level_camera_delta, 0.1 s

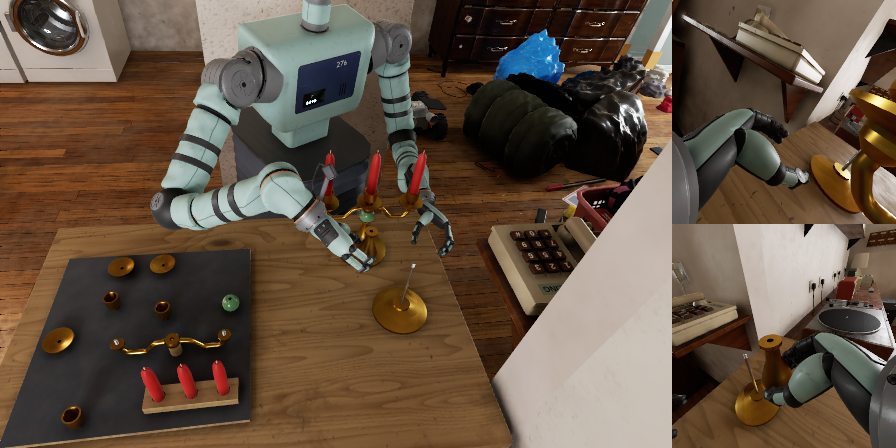R 101 609 537, 69 67 25, 33 1 -94, 32, tips 12 16 104, 17 61 105, 3 60 105. L 268 724 669, -39 30 -87, -91 0 41, 52, tips 13 -7 105, 18 -72 105, 4 -72 105. Base. Camera 790, 5 71 71, 100 -7 0

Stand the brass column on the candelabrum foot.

R550484497500498499485t502518496i500488497m500495498 L500500500500500500500t500500500i500500499m500500500 B500500500
